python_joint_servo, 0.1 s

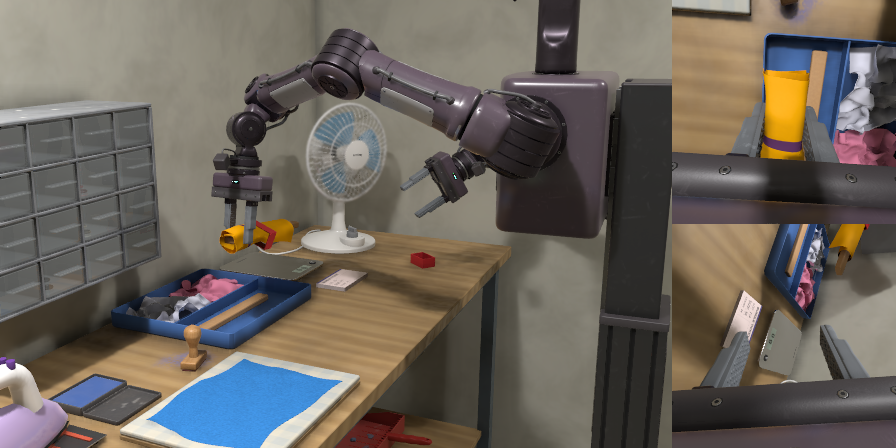R joints -33 35 47 140 -71 2 147, 392 -253 1026, 65 57 -50, 38 33 87, 66. L joints 115 8 -132 61 -76 32 43, 613 167 1020, 2 18 -98, 100 -6 0, 31. Torso joints 740. Base. Camera -140 1435 1405, 38 -89 -24, -92 -39 -1
right.servo_j([-0.569, 0.605, 0.818, 2.441, -1.237, 0.029, 2.558])
right.gripper.move(0.066)
left.servo_j([2.007, 0.134, -2.301, 1.069, -1.334, 0.561, 0.759])
left.gripper.move(0.031)
torso.move(0.740)
base.move(0.000, 0.000, 0.000)

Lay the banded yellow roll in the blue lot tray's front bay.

right.servo_j([-0.572, 0.602, 0.821, 2.445, -1.239, 0.030, 2.559])
left.servo_j([2.009, 0.140, -2.298, 1.076, -1.334, 0.559, 0.762])
left.gripper.move(0.026)
base.move(0.005, -0.003, 0.000)
